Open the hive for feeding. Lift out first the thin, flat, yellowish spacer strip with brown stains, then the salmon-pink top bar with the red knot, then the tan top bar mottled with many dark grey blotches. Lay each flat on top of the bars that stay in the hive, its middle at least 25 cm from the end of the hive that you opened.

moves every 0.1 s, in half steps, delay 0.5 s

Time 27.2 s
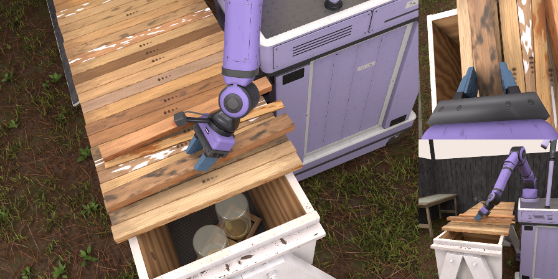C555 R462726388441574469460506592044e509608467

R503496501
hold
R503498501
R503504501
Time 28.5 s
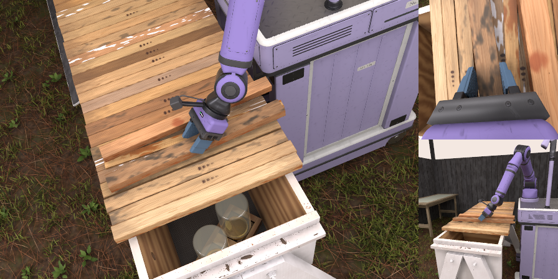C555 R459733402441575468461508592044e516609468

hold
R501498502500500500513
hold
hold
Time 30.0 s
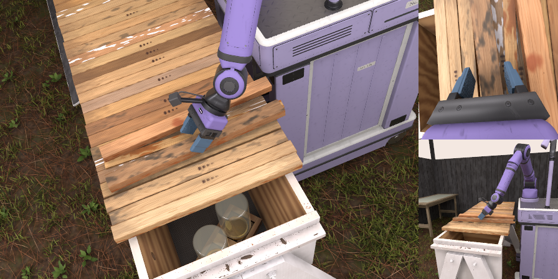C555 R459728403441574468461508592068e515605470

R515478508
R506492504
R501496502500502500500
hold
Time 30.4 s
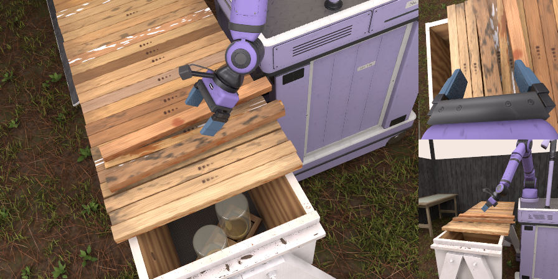C555 R468709407436572473463503593094e516591482

R501498502500500500500
hold
hold
hold
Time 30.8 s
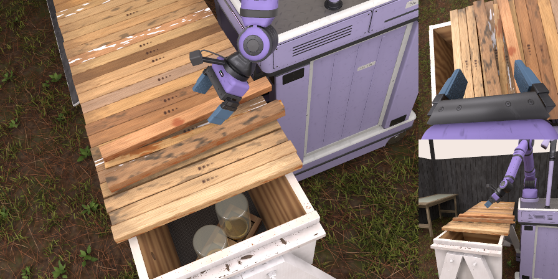C555 R472703409434571475465500594094e517587485

hold
hold
hold
hold
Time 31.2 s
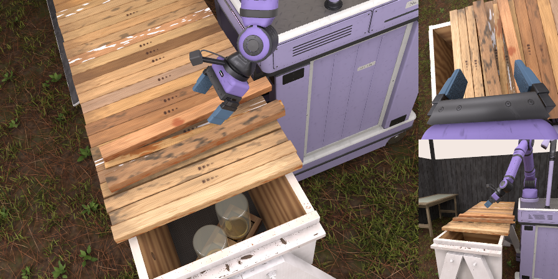C555 R472703409434571476465500594094e517587485

hold
hold
hold
hold
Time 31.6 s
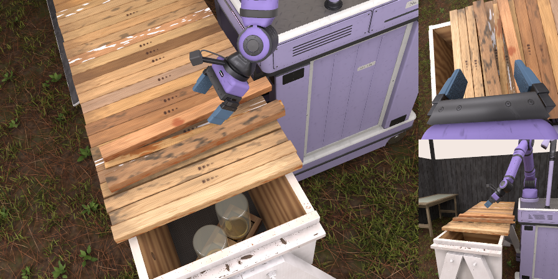C555 R472703409434571475465500594094e517587485

done
